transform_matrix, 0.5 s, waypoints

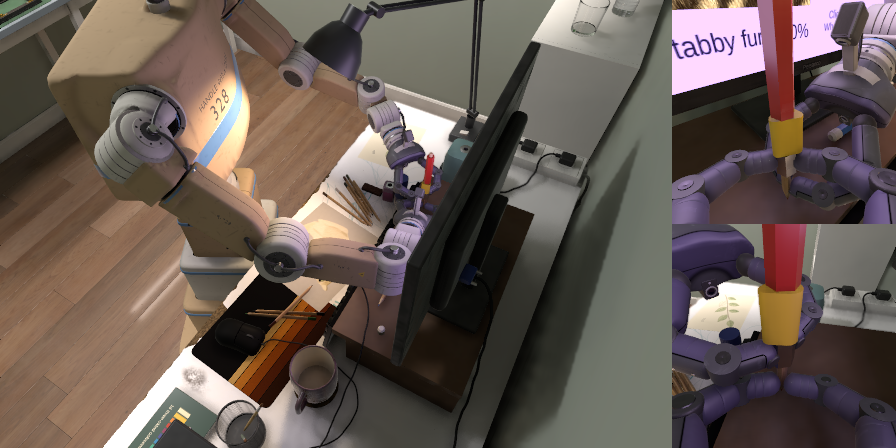R 537 -95 161, 32 84 -44, 94 -35 1, 2, tips 0 -11 131, 0 8 131. L 537 -101 198, 41 -87 -26, -91 -42 -3, 9, tips 0 14 130, 0 -11 131. Base. Camera 373 -811 1020, -4 61 -79, 100 3 -3
right matrix: 0.142 0.936 0.321 0.537 0.414 -0.351 0.840 -0.095 0.899 0.013 -0.438 0.161; gripper: 0.002; thumb: 0.000 -0.011 0.131; index: 0.000 0.008 0.131
left matrix: 0.081 -0.907 0.413 0.537 -0.250 -0.420 -0.872 -0.101 0.965 -0.033 -0.261 0.198; gripper: 0.009; thumb: 0.000 0.014 0.130; index: 0.000 -0.011 0.131
base: 0.000 0.000 0.000

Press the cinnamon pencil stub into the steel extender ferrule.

right gripper: 0.005; thumb: 0.000 -0.014 0.130; index: 0.000 0.010 0.131
left matrix: 0.082 -0.907 0.413 0.537 -0.251 -0.420 -0.872 -0.101 0.965 -0.032 -0.262 0.192; gripper: 0.000; thumb: 0.000 -0.007 0.115; index: 0.000 0.022 0.097
